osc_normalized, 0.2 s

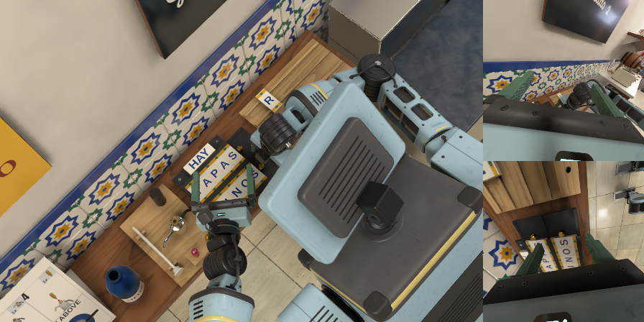R 482 -11 89, 18 10 -98, -98 0 -18, 79. L 429 152 405, 72 -69 -12, -68 -73 10, 110. Base. Camera -101 394 1887, 33 -18 -93, -72 -69 -12

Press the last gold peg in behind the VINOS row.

[-0.063, -0.034, 0.125, 0.096, -0.168, 0.004, -0.44, 0.000, 0.000, 0.000, 0.000, 0.000, 0.000, -1.00, 0.000, 0.000, 0.000]
